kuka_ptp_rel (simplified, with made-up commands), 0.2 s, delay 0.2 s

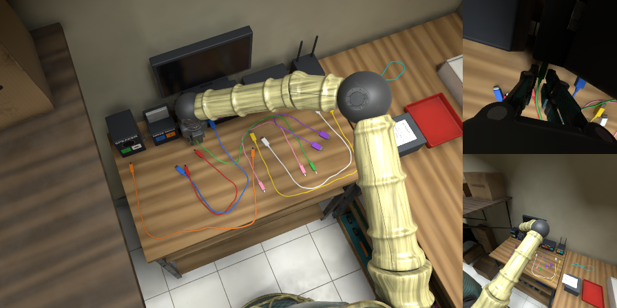R joints 118 11 48 90 -63 -55 62, 805 47 61, 10 0 -99, 0 -100 0, 17. Torso joints 534. Camera 206 136 1320, 36 -13 -92, -36 -93 -1

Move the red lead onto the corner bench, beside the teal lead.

PTP_REL {A1 -0.59, A2 -1.10, A3 1.52, A4 -0.35, A5 1.40, A6 -2.14, A7 1.22}
